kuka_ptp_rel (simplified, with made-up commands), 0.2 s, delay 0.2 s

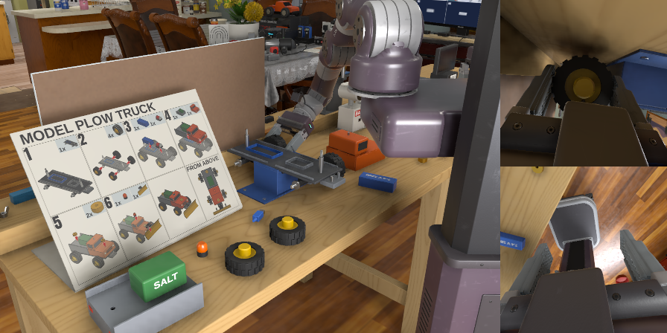R joints -13 17 12 133 0 18 13, 326 -127 1019, 0 0 -100, 0 -100 0, 94. L joints 7 78 39 19 139 -87 148, 416 382 848, -59 59 -55, -70 -71 -1, 75. Torso joints 794. Base. Camera -801 406 1329, 91 4 -40, 4 -100 -2

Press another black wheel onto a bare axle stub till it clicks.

R: PTP_REL {A1 -0.07, A2 -0.11, A3 0.02, A4 0.12, A5 -0.05, A6 -0.06, A7 0.11}
L: PTP_REL {A1 0.09, A2 -0.25, A3 0.28, A4 0.12, A5 -0.06, A6 0.19, A7 0.07}
L: GRIP(65.0)
